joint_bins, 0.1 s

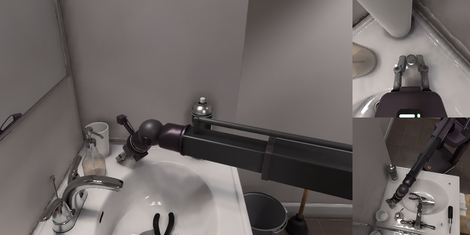R joints -24 189 184 -16 -48 -156, 963 366 875, 69 8 -71, 12 -99 0, 22. Torso joints 515. Camera 272 774 1423, 65 -60 -46, -68 -73 0

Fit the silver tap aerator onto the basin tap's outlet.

128 125 125 123 136 141 0 128
